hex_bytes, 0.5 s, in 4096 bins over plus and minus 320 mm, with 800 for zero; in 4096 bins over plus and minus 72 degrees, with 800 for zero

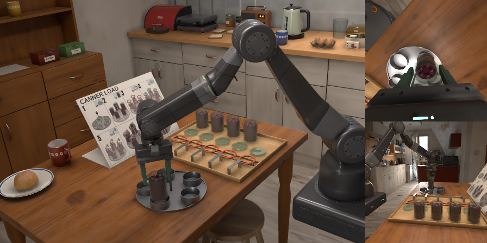R -133 668 1087, 0 100 0, -97 0 -25, 65. Base. Camera 1536, -3 40 92, 100 8 0

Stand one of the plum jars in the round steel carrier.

7FA7F88008008008007EF800800800
